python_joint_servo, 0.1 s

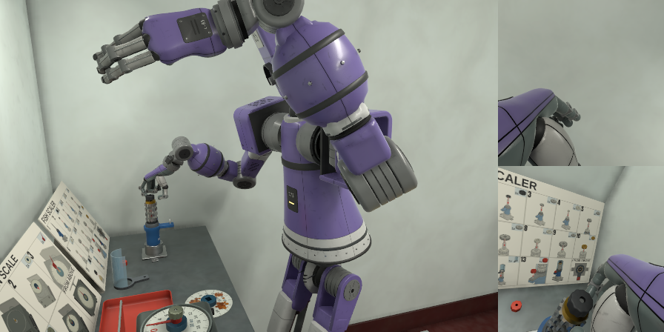R joints -6 44 32 128 30 -92 52, 336 -458 215, 11 9 -99, 66 -75 1, 24, tips 17 21 107, 16 76 109, 6 43 74, -10 41 66. L joints 98 56 -30 91 -95 78 -101, 508 246 676, 32 -86 -40, -93 -36 3, 96, tips 15 12 123, 21 -106 124, 4 -106 125, -13 -107 122. Torso joints 529. Base. Camera 638 832 648, -46 -85 -24, -88 48 -1
right.servo_j([-0.109, 0.763, 0.558, 2.232, 0.517, -1.612, 0.901])
right.gripper.move(0.024)
right.move_thumb(0.017, 0.021, 0.107)
right.move_index(0.016, 0.076, 0.109)
right.move_middle(0.006, 0.043, 0.074)
right.move_ring(-0.010, 0.041, 0.066)
left.servo_j([1.704, 0.979, -0.532, 1.591, -1.652, 1.353, -1.759])
left.gripper.move(0.096)
left.move_thumb(0.015, 0.012, 0.123)
left.move_index(0.021, -0.106, 0.124)
left.move_middle(0.004, -0.106, 0.125)
left.move_ring(-0.013, -0.107, 0.122)
torso.move(0.529)
base.move(0.000, 0.000, 0.000)

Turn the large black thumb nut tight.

right.servo_j([-0.095, 0.785, 0.573, 2.165, 0.541, -1.586, 0.863])
right.gripper.move(0.022)
right.move_index(0.017, 0.072, 0.107)
left.servo_j([1.705, 0.976, -0.534, 1.588, -1.654, 1.352, -1.761])
